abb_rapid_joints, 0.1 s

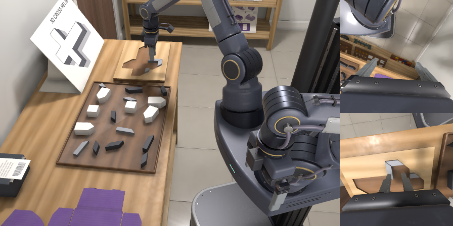R joints 61 28 2 85 -15 50 -29, 287 -623 65, 0 0 -100, 38 93 0, 29. L joints -34 -26 -17 120 -27 92 20, 230 278 296, 0 0 -100, 0 100 0, 110. Torso joints 463. Base. Camera 534 646 930, -18 -70 -69, -97 26 -1
T_ROB_R: MoveAbsJ [60.7,27.8,2.0,85.2,-14.7,50.4,-29.4], vmax, fine, tool0;
T_ROB_R: g_MoveTo 29.3;
T_ROB_L: MoveAbsJ [-34.1,-26.3,-17.2,120.3,-26.5,91.9,19.7], vmax, fine, tool0;
T_ROB_L: g_MoveTo 110.0;
Set_torso [463.1];
Set_base [0.0,0.0,0.0];

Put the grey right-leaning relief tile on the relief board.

T_ROB_R: MoveAbsJ [53.3,25.5,0.4,90.3,-16.2,49.1,-17.7], vmax, fine, tool0;
T_ROB_R: g_MoveTo 30.8;
Set_base [0.1,-0.3,0.0];
